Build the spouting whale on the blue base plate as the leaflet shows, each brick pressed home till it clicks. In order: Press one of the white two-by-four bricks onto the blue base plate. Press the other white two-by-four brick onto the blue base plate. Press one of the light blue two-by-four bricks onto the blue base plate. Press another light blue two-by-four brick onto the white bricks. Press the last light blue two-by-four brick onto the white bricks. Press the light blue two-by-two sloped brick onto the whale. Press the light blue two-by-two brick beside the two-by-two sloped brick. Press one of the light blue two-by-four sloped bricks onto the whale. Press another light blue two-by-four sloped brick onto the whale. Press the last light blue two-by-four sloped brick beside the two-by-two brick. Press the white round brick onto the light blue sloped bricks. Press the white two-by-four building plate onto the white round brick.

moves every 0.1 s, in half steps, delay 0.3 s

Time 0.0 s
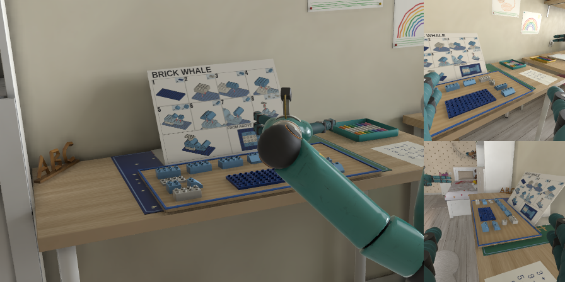C515 R661558603401512493492494599126t500425646i512574647m488574647e776595587 L538564515524508597597503475126t500575645i512426647m488426647e580604438

hold
R500496500 L500496500
R500484500e504480499 L500484500e496498512
R502468499e506462498 L500470500e492490520
R501458497503500501500e506452498 L500458500501500502500e492478520
R499448498e504446502 L501450497e489470515
R500446500e502444503 L502446499e489466512
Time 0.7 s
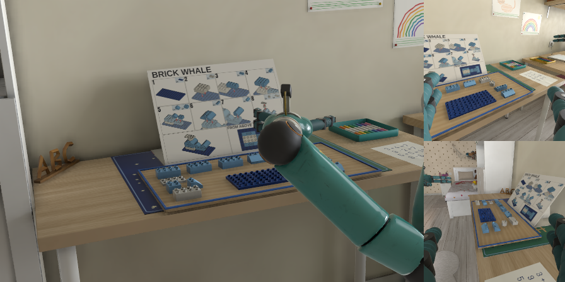C515 R661555603401511493492494599126t500425646i512574647m488574647e776593587 L538561515524507597597503475126t500575645i512426647m488426647e579604439

R501448502e501448502 L500448500e490464510
R500454500e501452497 L500454500502500499500e494466509
R502458499e501456494 L499458498e497468509
R502456499e500456493 L499460498501500502500e497466509
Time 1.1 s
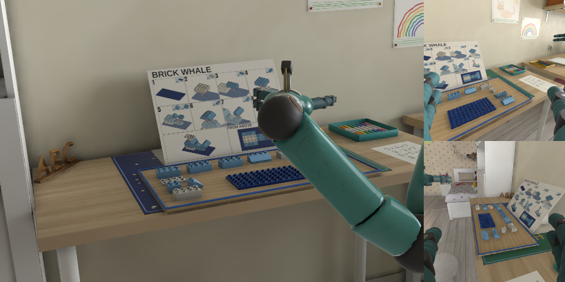C515 R661542602401511493492492599126t500425646i512574647m488574647e777579588 L538549514524507597597503476126t500575645i512426647m488426647e576595443

R500458500501500502500e500456490 L500460500e498464508
R500456500e500452490 L502458499e497462507
R500458500e500454490 L502458499e497462507
R500462500e499456488 L500460500e497464507
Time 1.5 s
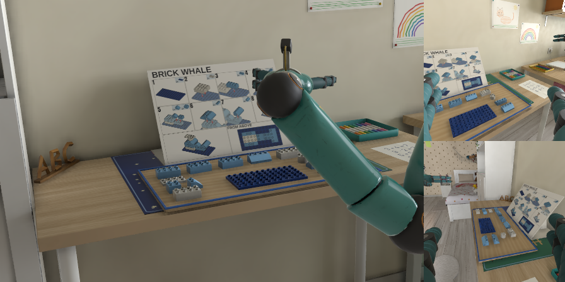C515 R661534602401511493492492599126t500425646i512574647m488574647e777571587 L538541514524506597597504475126t500575645i512426647m488426647e576590444

R501468502499500498500e498460487 L498466501499500498500e500464507
R499480503e498466480 L498478501e506468505
R498496504496500498500e497480482 L499492503497500499500e507480503
R498506501e500496493 L499502503497500499500e503492501
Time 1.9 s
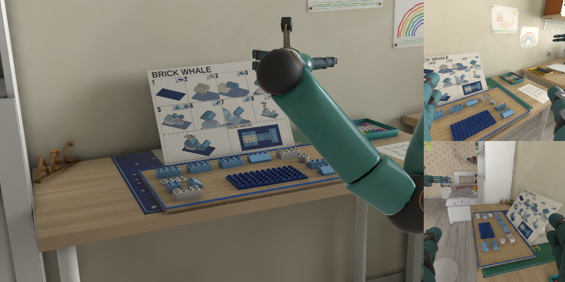C515 R661525602401510493492492599126t500425646i512574647m488574647e777562585 L538532514524506597597504475126t500575645i512426647m488426647e575582446

Le499500498
hold
hold
hold
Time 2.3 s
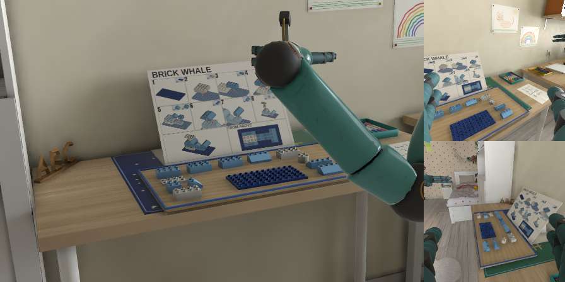C515 R661525603401511492492495600126t500425646i512574647m488574647e776557581 L538531515525507597597502475126t500575645i512426647m488426647e576577447

B502502500
B507508500
B514516500
B521523500
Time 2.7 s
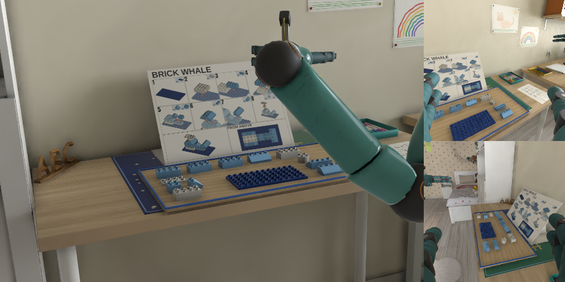C515 R661524603401511493492494599126t500425646i512574647m488574647e776557581 L538530515525507597597502475126t500575645i512426647m488426647e576578447

B526528499
R497500502 B528532499
B529532499
L499500498500500500500 B527530500
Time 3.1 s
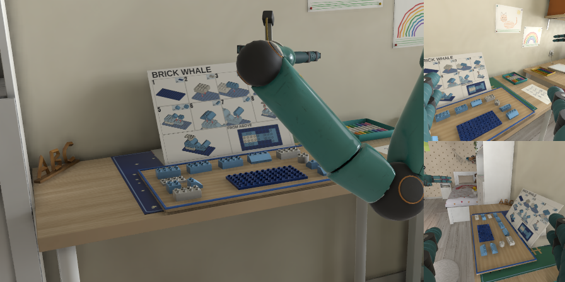C515 R652524606401511493492494599126t500425646i512574647m488574647e769557584 L529530518524507597597503475126t500575645i512426647m488426647e569577449

B524527500
B519521500
B512513500
B505506500
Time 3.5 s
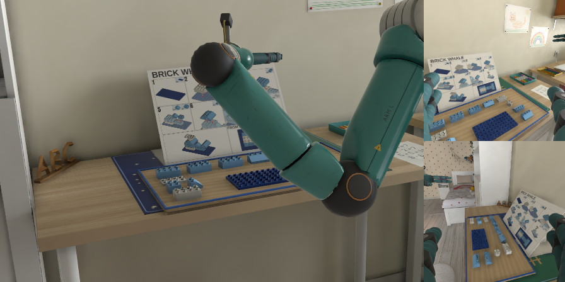C515 R633524613401512493492494600126t500425646i512574647m488574647e748557591 L509531525525507597597502475126t500575645i512426647m488426647e547577456

hold
hold
hold
hold
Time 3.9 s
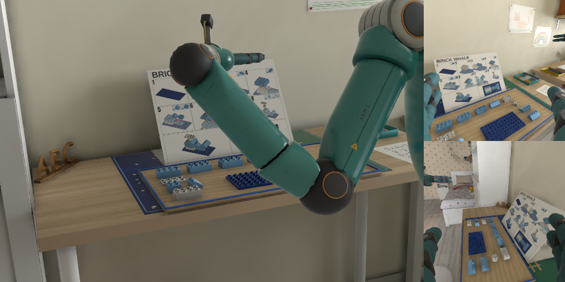C515 R628524614401512493492494599126t500425646i512574647m488574647e743557593 L504530526525507597597502475126t500575645i512426647m488426647e543577458

hold
hold
hold
R500500500 E503507
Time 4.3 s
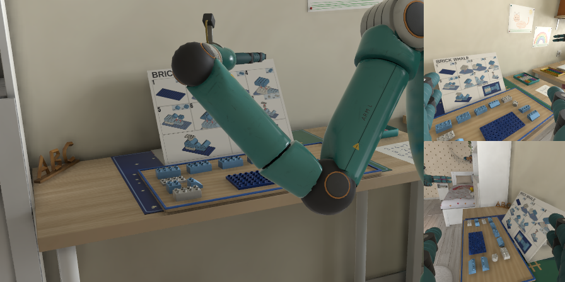C515 R628524614401511493492494600126t500425646i512574647m488574647e744557592 L505530526525507597597503475126t500575645i512426647m488426647e543577458

E513528
E525554
E533571
E530564
hold
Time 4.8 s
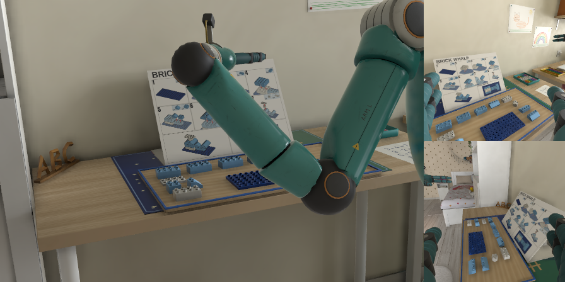C515 R628524614401511493492494599126t500425646i512574647m488574647e744557592 L505530526525507597597503475126t500575645i512426647m488426647e543577458

hold
hold
hold
hold
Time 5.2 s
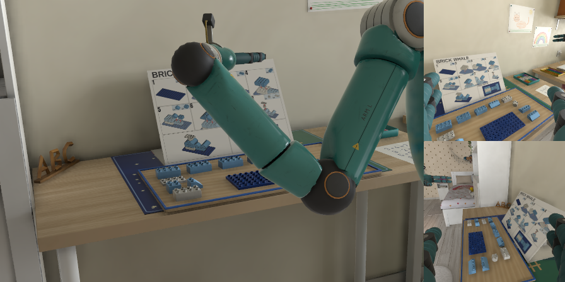C515 R628524614401511493492494599126t500425646i512574647m488574647e744557592 L505530526525507597597503475126t500575645i512426647m488426647e543577458

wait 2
L496512504492496502500t500493500i500507500m500507500
L490528512482492504500t500488500i500512500m500512500
L482550522468486507500t500489500i500511500m500511500
L473572531453482508500t500491500i500511500m500511500
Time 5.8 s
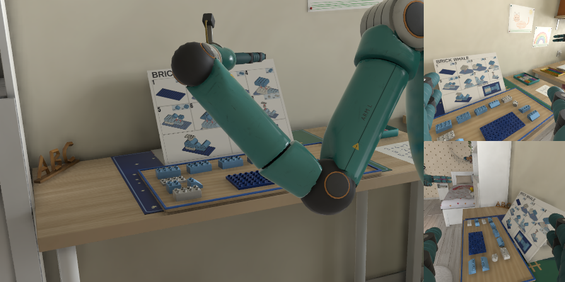C515 R628524614401511493492494599126t500425646i512574647m488574647e744557592 L505531526524508597597503475126t500575646i512426647m488426647e543577458

L468588538441478507500t500493500i500511500m500511500
L465596542435474508500t500494500i500511500m500511500
L464598545433472504500t500494500i500511500m500511500
L464598545434474502500t500494500i500504500m500504500e439448508
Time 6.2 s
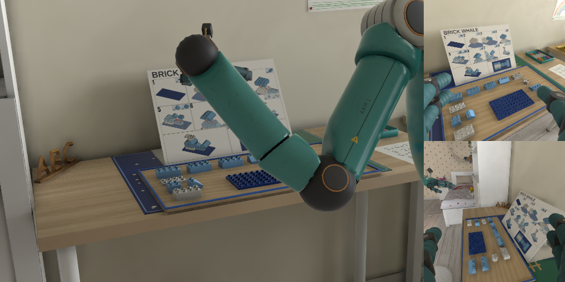C515 R628524614401511493492494599126t500425646i512574647m488574647e744557592 L500544532513536592599502485102t500561646i512442647m488442647e542574454

L465600546434474497500t500493500i500504500m500504500e426446530
L463602547433474495500t500492500i500504500m500504500e417442552
L461602548434474493500t500500499i500503500m500503500e416444578
L460602546437474489500t500492499i500511499m500511499e423454601
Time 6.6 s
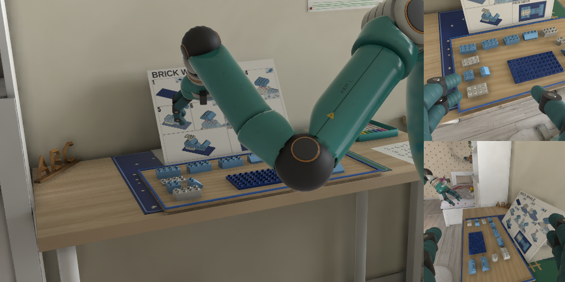C515 R628524614401511493492494600126t500425646i512574647m488574647e744557592 L492566540498576565600501503084t500553646i512452647m488452647e532564451

L464596540441474489500t500497500i500501500m500501500e440470612
L469584533450478489500t500496500i500502500m500502500e462488608
L480560523468486494500t500501500i500496500m500496500
L491540513484494495500
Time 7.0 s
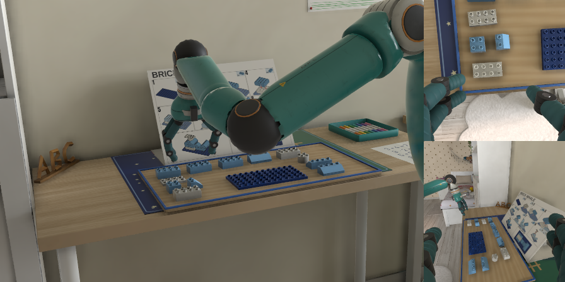C515 R628524614401512493492494600126t500425646i512574647m488574647e744557592 L484590549496598521598499522070t500546645i512459646m488459646e515552467

L498518505495498498500
hold
hold
hold
